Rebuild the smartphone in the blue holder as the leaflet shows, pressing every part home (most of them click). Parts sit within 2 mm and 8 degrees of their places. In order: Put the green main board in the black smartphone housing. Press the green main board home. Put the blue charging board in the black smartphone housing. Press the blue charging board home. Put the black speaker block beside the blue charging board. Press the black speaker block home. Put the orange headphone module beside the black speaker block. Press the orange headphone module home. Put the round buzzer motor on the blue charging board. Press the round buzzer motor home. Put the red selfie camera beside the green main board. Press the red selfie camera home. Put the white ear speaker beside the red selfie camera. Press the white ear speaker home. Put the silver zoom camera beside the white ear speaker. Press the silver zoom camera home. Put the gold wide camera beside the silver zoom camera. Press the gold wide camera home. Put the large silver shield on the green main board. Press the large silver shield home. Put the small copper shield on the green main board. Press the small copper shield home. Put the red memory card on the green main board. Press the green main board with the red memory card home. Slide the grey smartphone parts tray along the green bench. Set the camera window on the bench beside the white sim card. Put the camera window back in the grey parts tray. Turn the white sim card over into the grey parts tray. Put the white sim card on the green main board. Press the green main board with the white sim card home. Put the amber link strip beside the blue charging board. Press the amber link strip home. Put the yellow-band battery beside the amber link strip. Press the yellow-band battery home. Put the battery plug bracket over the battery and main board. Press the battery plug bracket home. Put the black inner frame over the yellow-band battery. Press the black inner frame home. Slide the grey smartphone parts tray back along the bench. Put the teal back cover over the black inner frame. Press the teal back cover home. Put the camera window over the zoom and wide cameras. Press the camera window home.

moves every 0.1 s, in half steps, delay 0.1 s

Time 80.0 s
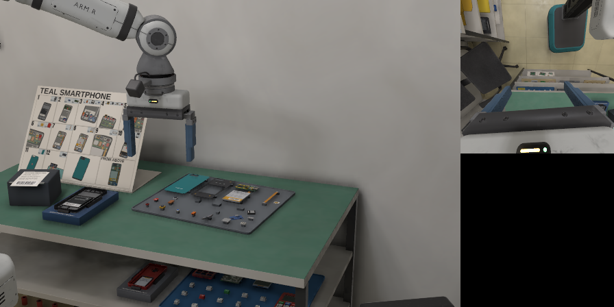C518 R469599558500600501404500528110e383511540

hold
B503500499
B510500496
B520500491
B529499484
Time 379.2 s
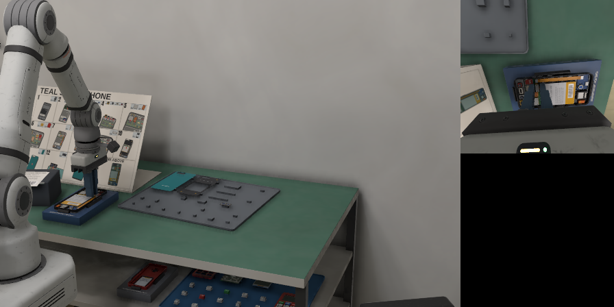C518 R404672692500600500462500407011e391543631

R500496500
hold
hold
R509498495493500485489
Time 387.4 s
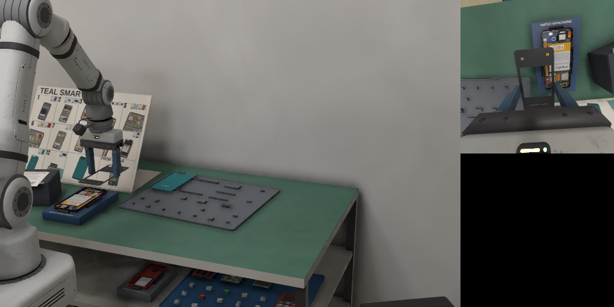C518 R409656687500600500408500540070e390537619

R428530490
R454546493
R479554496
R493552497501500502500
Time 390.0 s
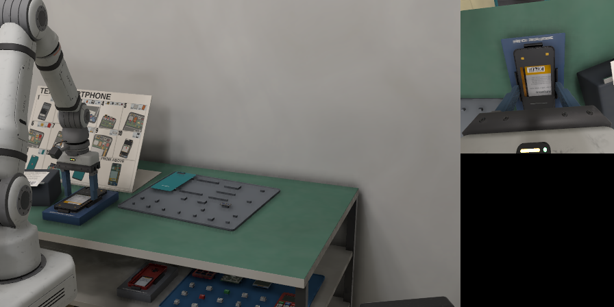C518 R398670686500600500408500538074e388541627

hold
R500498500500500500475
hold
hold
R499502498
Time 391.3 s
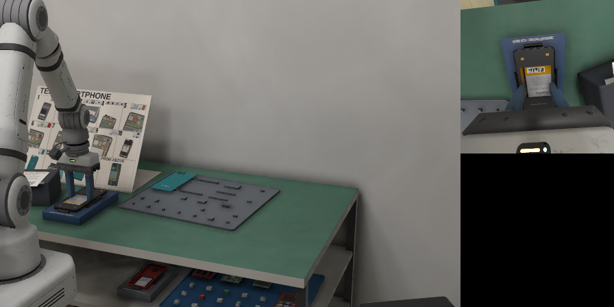C518 R398671686500600501408500538049e388541627

R500526500
R500528500
R500528500498500501500
hold
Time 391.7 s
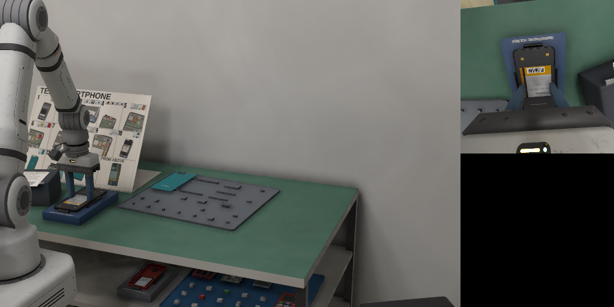C518 R398672686500600501408500538049e388541628

hold
R500514500
R500500500
R500484500
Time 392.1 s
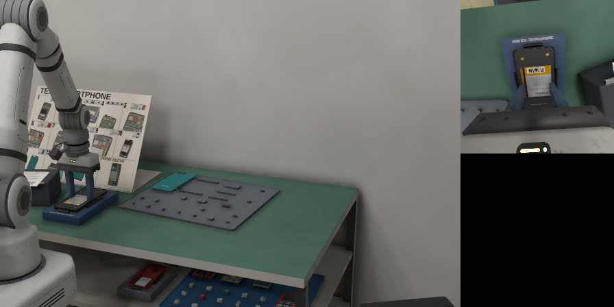C518 R398671686500600500408500538049e388541627

R504470500
R522468498
R548476499500502500466
R579486499
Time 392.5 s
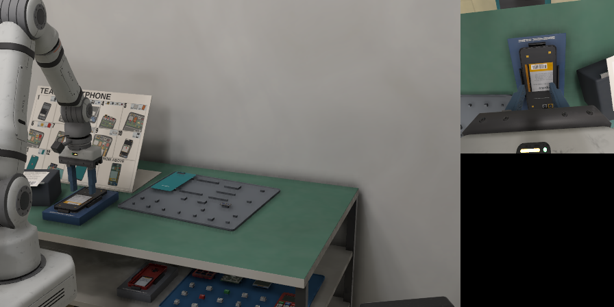C518 R401666685500600500408500538049e388539624

R599494498500502500500
R608498497500502500500
R611500498
R613500497499502498500
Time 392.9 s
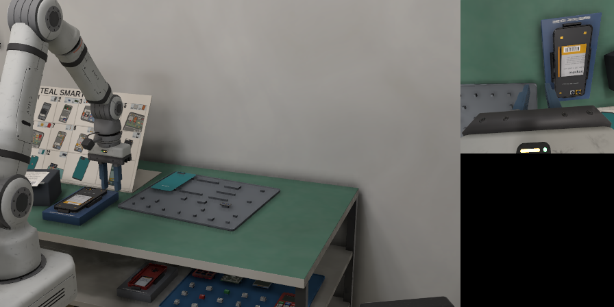C518 R423665685499600500408499540026e396540624

R613500497
R611502498501502497500
R610502496501502497500
R611500498500502500500
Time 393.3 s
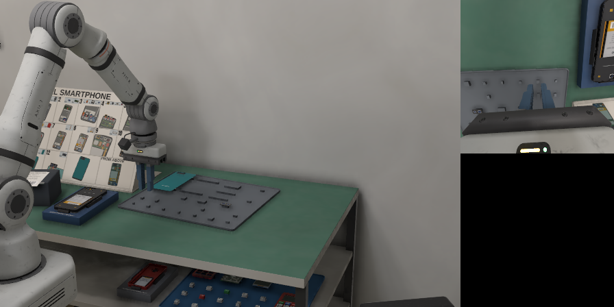C518 R447665684499600501409499541015e408544625

R611500498500502500500
R611500498499504498500
R610500496
R611502498
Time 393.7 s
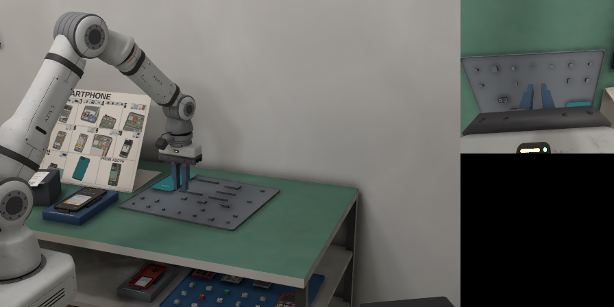C518 R474665684499600500410499543015e423552628

R611502498502502499500
R610500496
R610500496
R611502498499502498500
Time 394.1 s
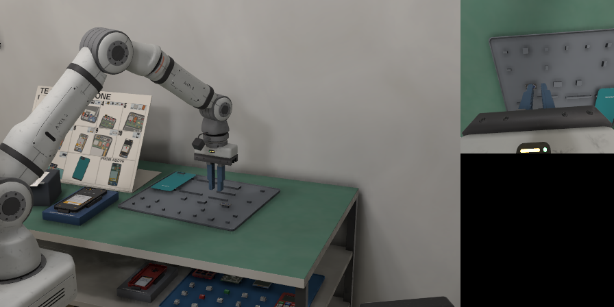C518 R496665683499600501410499544015e433559629

R608506497499504498500
R595512498
R578520497
R547532500
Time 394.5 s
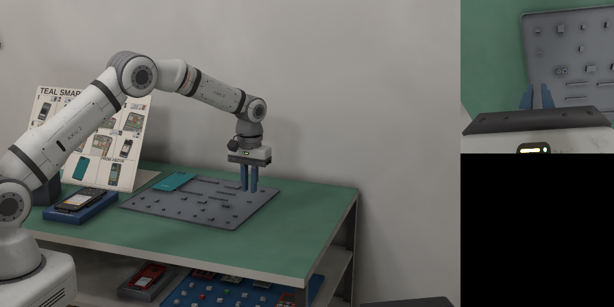C518 R519667682499600500411499545015e449577631

R519540500
R503532501
R500520500
R500510500
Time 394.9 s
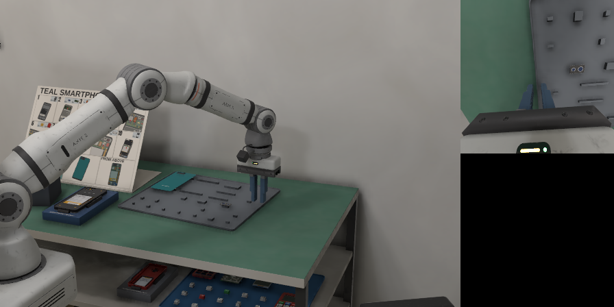C518 R522674682500600500411500545015e452581632

hold
hold
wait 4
R500510500
R500522500
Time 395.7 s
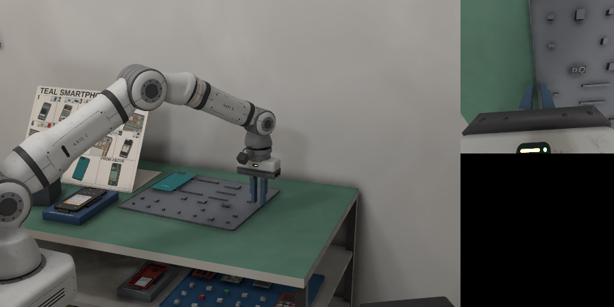C518 R522675682500600500411500545015e452582632

R500522500
R500514500
R499506498
R499502498500502500500
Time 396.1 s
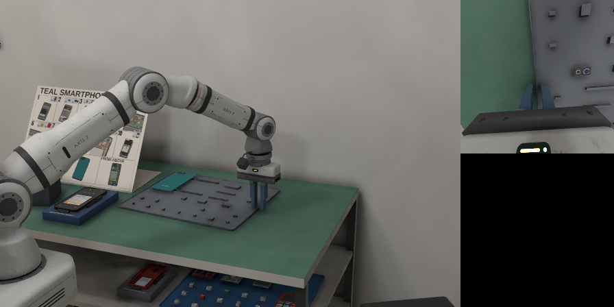C518 R522679682500600500411500545015e452583632

R500500500
hold
hold
R500498500500500500484
hold
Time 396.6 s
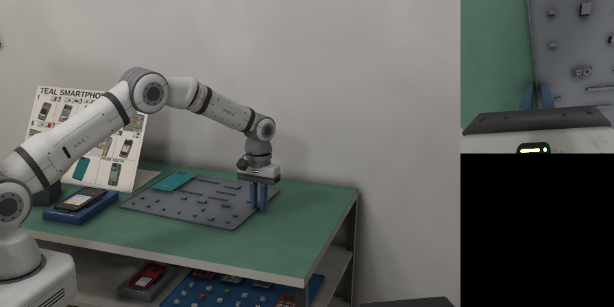C518 R522679682500600500411500546015e453583633

hold
hold
hold
hold
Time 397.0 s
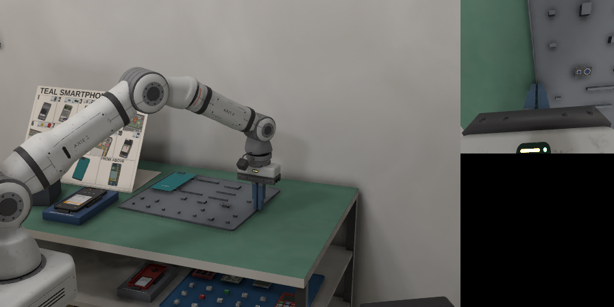C518 R522679682500600500411500546003e453583632

hold
R505500497
R510498494
R518498491
R520498490
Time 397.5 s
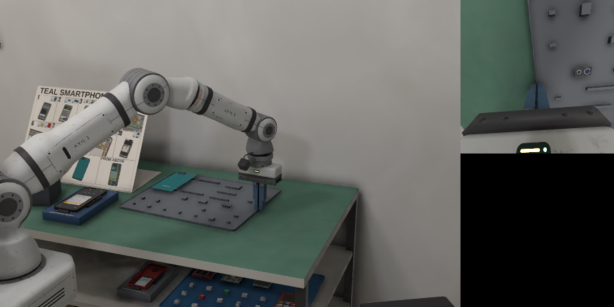C518 R523679682499600500411499546003e453584632

R520498490
R520498490
R520498490
R520498490
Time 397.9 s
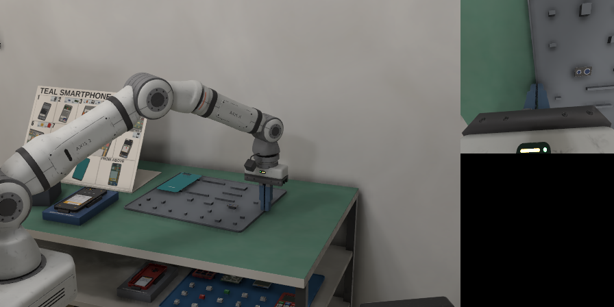C518 R528679680499600500411499546003e456587631

R519498493
R519498493
R516500492
R514500492502500499513
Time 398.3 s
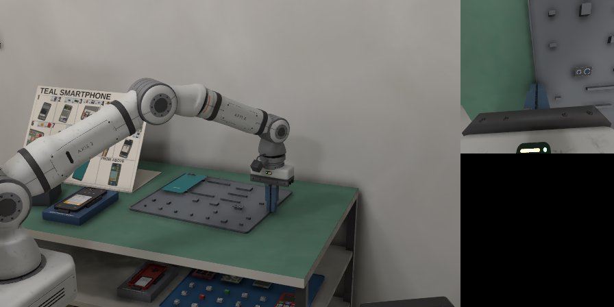C518 R532679678499600500411499546003e458590630

R509500495
hold
hold
R498498501
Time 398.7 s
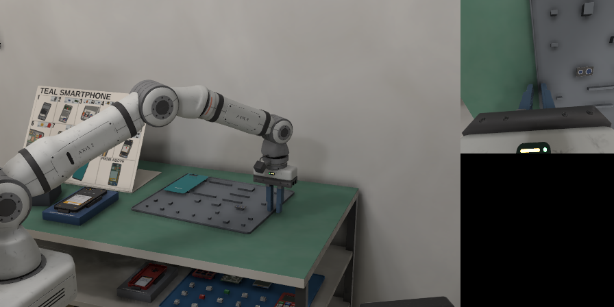C518 R533679677500600501411499546016e458591630

R500486500
R500474500
R500470500
R500474500
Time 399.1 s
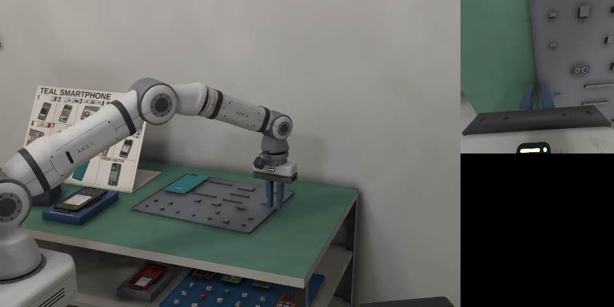C518 R533674678500600501411500546016e457589629

R500486500
hold
hold
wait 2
R500488500
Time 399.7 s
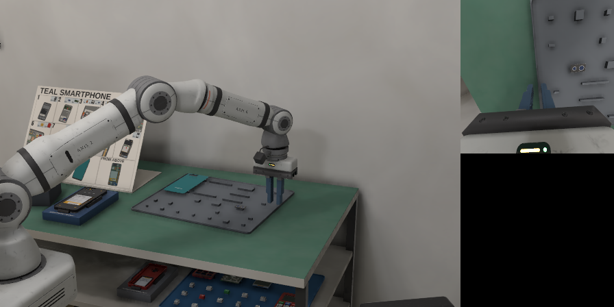C518 R533673678500600501411499546016e457588629

R497478502
R482476513
R463482527500500500540
R443490544498500501540
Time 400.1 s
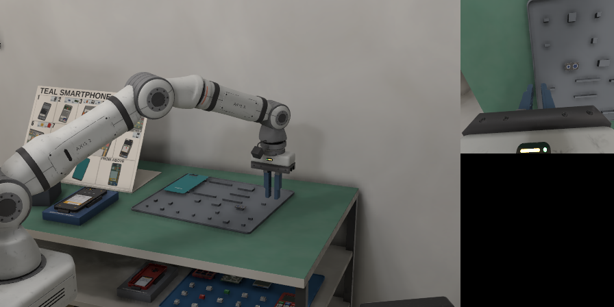C518 R530669680500600501411499546016e456586630

R428494558498500501540
R420498565500500500540
R418498566500500500540
R419500563500500500535
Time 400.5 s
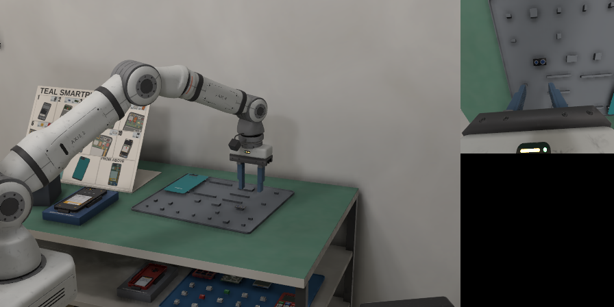C518 R512668694500600500411500546055e446578637

R419500563
R419498563
R420498565
R420500565
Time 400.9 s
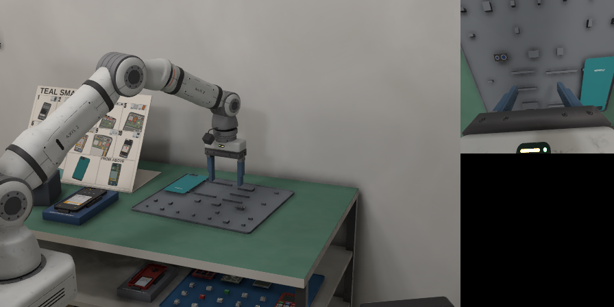C518 R495668708500600500411500546081e437575644

R420500565
R420500565
R422502561
R430506554
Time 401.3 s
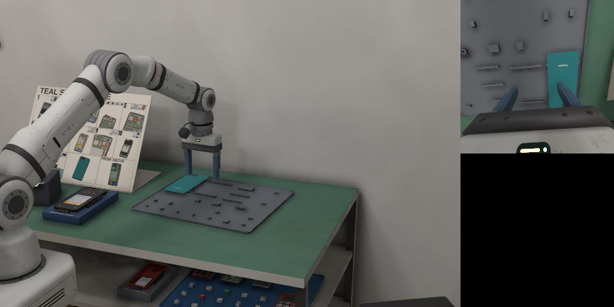C518 R480668721500600500411500546081e430575649

R444510546
R464518529
R482526513
R495524503
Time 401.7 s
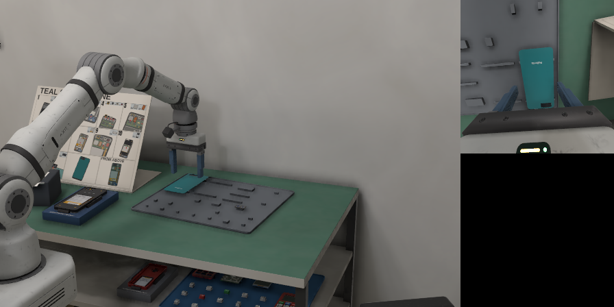C518 R469671729500600500411500546081e425578654

R498516501
R500508500
hold
hold
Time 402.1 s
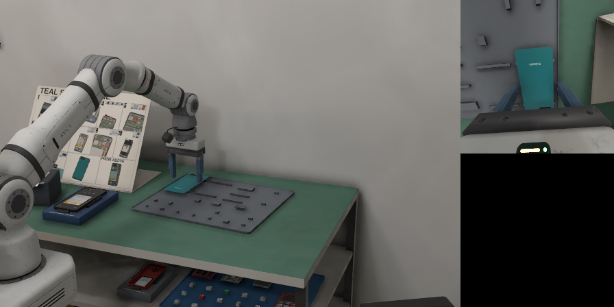C518 R469674729500600500411500546081e425579656

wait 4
R500508500
R500516500
R502516499
R501510497
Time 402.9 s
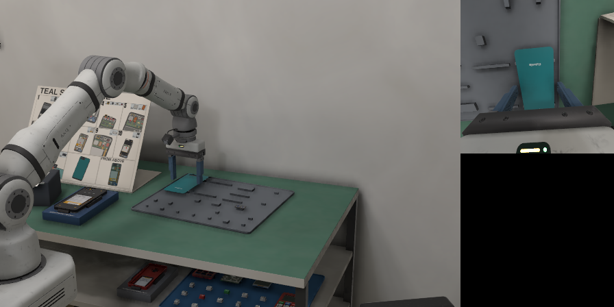C518 R469677729500600500411500546081e425580656

R499506498
hold
hold
R500498500500500500497
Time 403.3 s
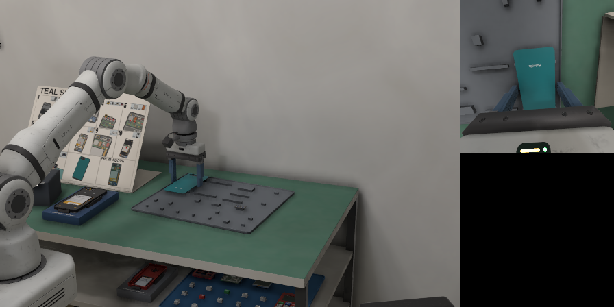C518 R469678729500600500411500546081e425581656

hold
hold
R500500500500500500497
hold
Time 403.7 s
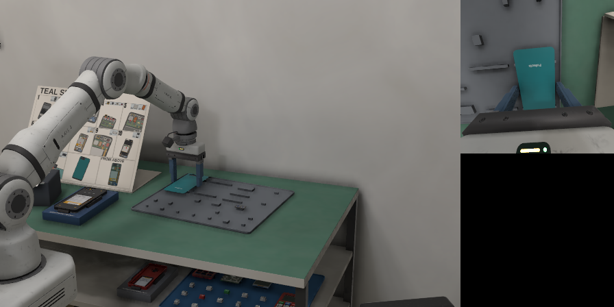C518 R469678729500600500411500546075e425581656

R500500500500500500497
hold
R500498500500500500497
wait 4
R499488498
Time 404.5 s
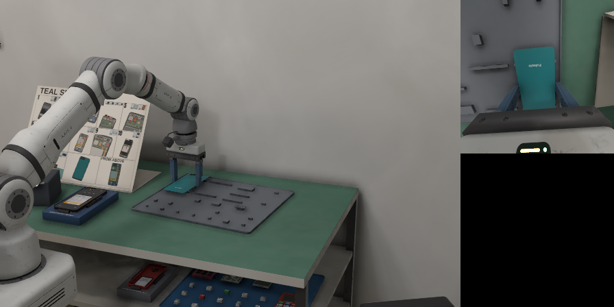C518 R469678729500600500411500546073e425581656

R499472498
R500444500
R500422496
R490418480
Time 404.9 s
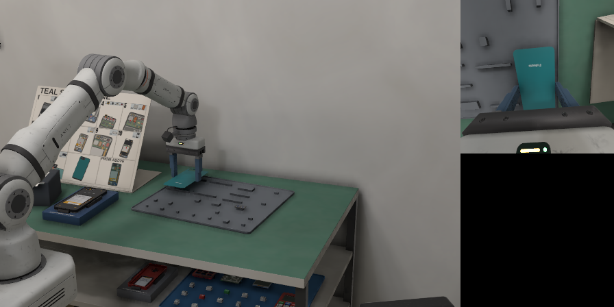C518 R469669729500600500411500546073e424576654

R481430460
R469452434500498500500
R458472416
R447486408500496500500
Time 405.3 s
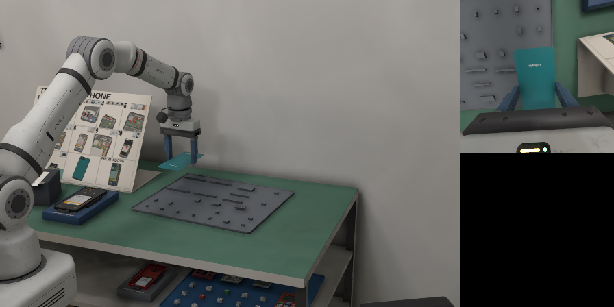C518 R464656718500600501411500545073e418560643

R438494414
R427500425498498501500
R417500436498498501500
R408498448498496501500
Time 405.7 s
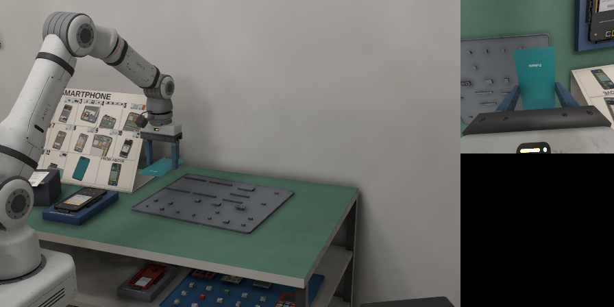C518 R449655701500600501410500543073e408547631

R402498459
R400500467498498501500
R399500472500496500500
R397498476
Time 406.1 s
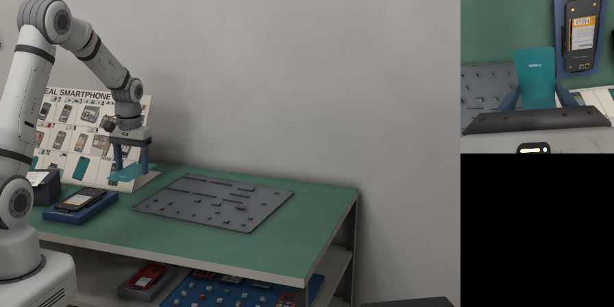C518 R428655692500600500409500541073e397540623

R397500476499498503500
R402508478499498503500
R411516481
R433532487500498500500
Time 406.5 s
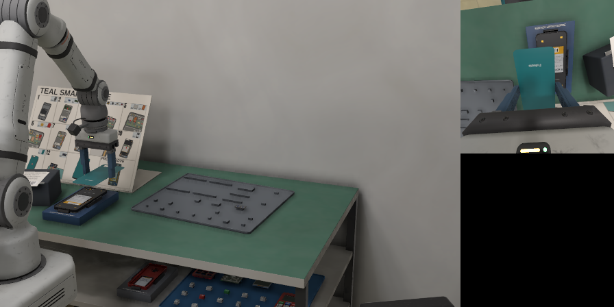C518 R406657687500600501408500539073e388537619

R457546491
R481554495499498503500
R493550497
R500536500
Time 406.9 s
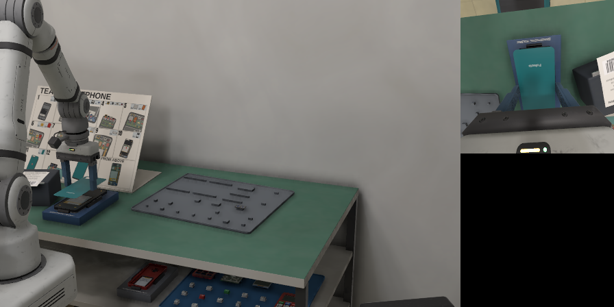C518 R398665686500600500408500538073e387539623

R500520500
R500508500
hold
hold
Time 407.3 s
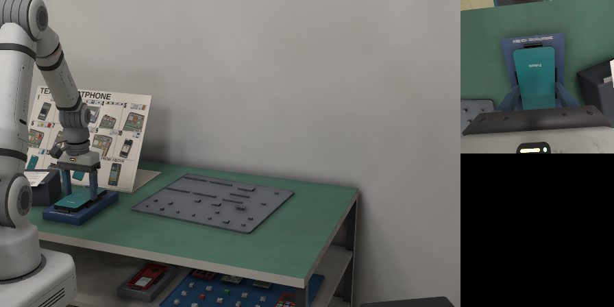C518 R398671686499600500408499538073e388541627

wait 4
R499500498
R499502498
hold
hold
hold
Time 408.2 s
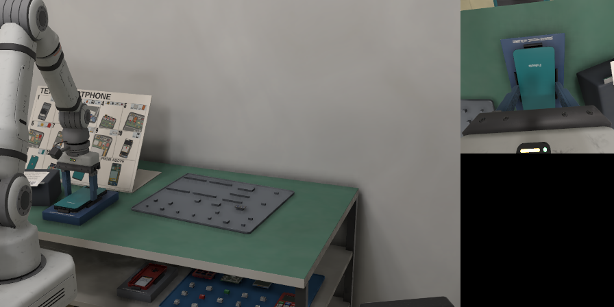C518 R398671686499600500408499538073e388541627

R500500500499500498504
hold
hold
hold
R500496500
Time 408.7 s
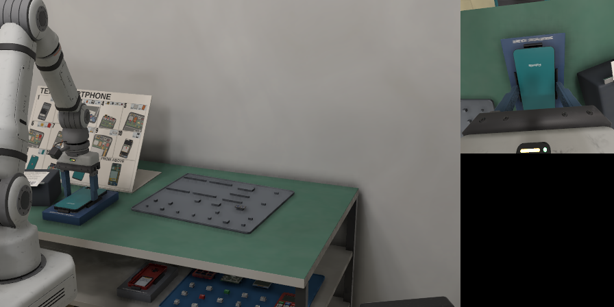C518 R398671686500600500408500538077e388541627

R500494500
R500494500
hold
hold
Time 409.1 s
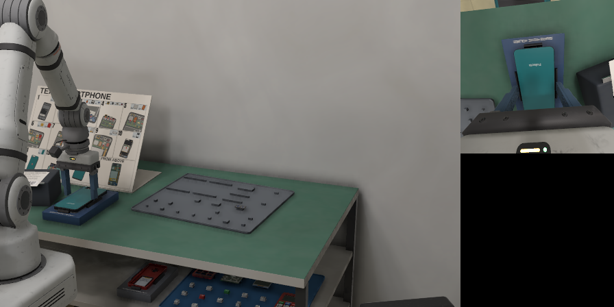C518 R398670686500600500408500538077e388540627

hold
R500498500500500500463
hold
hold
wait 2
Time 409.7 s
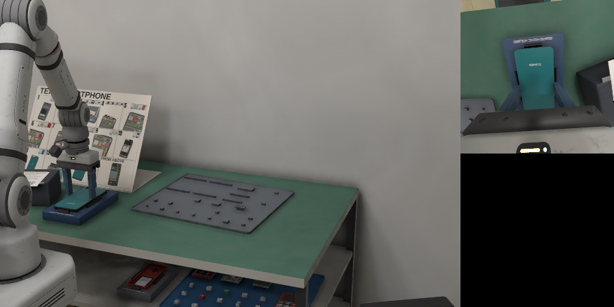C518 R398670686500600500408500538061e388540626

R499502498
R499504498
R500506500
R500508500
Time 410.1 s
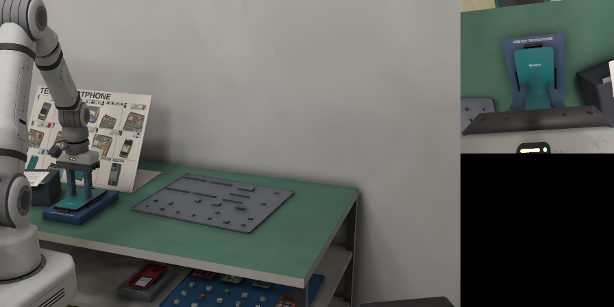C518 R398670686500600500408500538040e388540627

R500508500
R500512500
R500514500500500500500
R500518500
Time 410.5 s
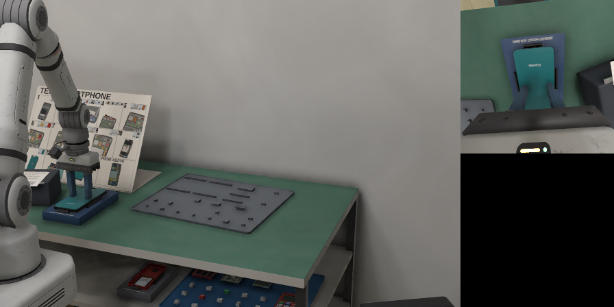C518 R398671686500600500408500538040e388541627

R500522500
R500526500
R500528500
hold
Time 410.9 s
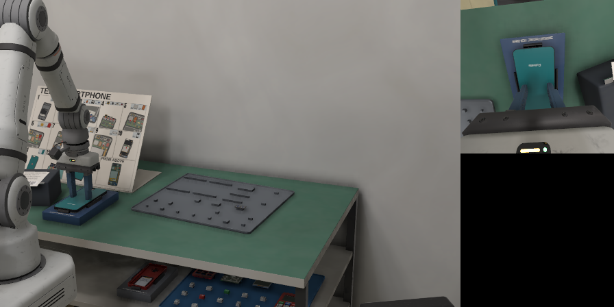C518 R398671686500600501408500538040e388541628

hold
R500514500
R500500500
R500484500
R504470500
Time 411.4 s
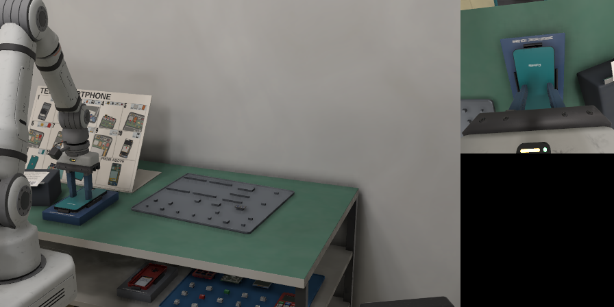C518 R398671686500600500408500538040e388541627

R524468497
R547478497500502500500
R578488497
R599494498500502500500
